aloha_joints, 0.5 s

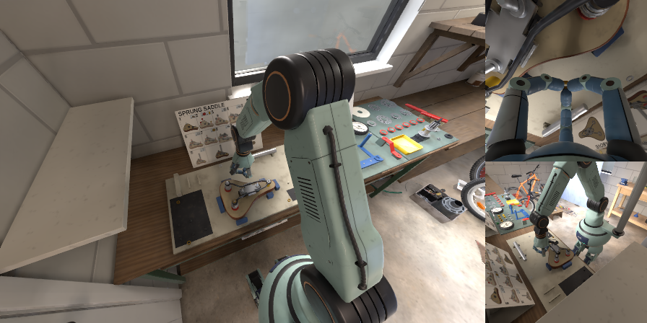R joints -2 30 108 0 35 -9, 460 15 71, 0 0 -100, 98 19 0, 7, tips 0 -12 133, 9 5 133, -10 6 133. Torso joints 283. Base. Head -22 51. Camera 43 182 709, 59 -23 -77, -37 -93 0
[-0.031, 0.519, 1.888, -0.008, 0.610, -0.158, 0.05, 0.000, -0.012, 0.133, 0.009, 0.005, 0.133, -0.010, 0.006, 0.133, 0.283, 0.000, 0.000, 0.000, -0.376, 0.886]

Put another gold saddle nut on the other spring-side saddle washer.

[-0.095, 0.450, 1.931, -0.023, 0.641, -0.989, 0.00, 0.000, -0.009, 0.131, 0.006, 0.004, 0.130, -0.006, 0.003, 0.130, 0.283, 0.000, 0.000, 0.000, -0.375, 0.886]
